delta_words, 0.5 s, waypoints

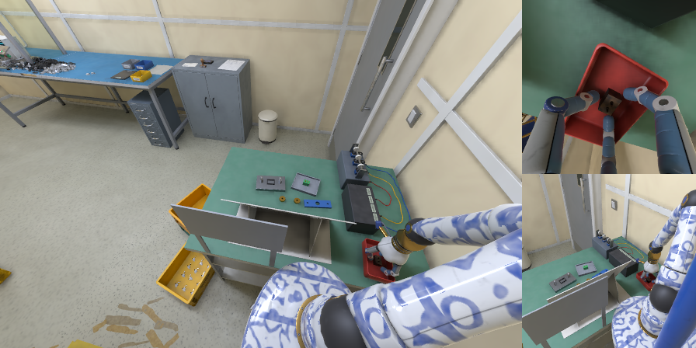R 447 740 217, 0 100 0, 95 0 -31, 44, tips 0 -25 146, 28 16 147, -28 16 147. Base. Head 11 49. Camera 767, 0 75 66, 100 0 0

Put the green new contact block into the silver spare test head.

R right 2 up 67 open 1t500498501i500500500m500500500 B500500500
